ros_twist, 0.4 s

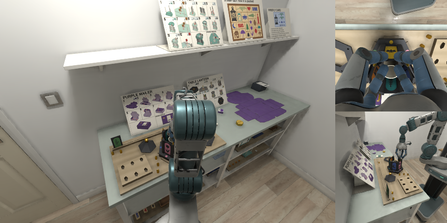R 376 -279 172, 0 0 -100, 84 55 0, 25, tips 0 -22 157, 22 0 157, 0 22 157, -22 0 157. Base. Camera 7 107 752, 63 -52 -58, -64 -77 0

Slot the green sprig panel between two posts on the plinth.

twist: {linear: {x: 0.120, y: 0.083, z: 0.100}, angular: {x: 0.00, y: 0.00, z: 0.00}}
gripper: {position: 0.025}
thumb: {thumb_x: 0.000, thumb_y: 0.003, thumb_z: 0.000}
index: {index_x: -0.003, index_y: 0.000, index_z: 0.000}
middle: {middle_x: 0.000, middle_y: 0.000, middle_z: 0.000}
ring: {ring_x: 0.003, ring_y: 0.000, ring_z: 0.000}
cmd_vel: {linear: {x: 0.000, y: 0.000}, angular: {z: 0.000}}
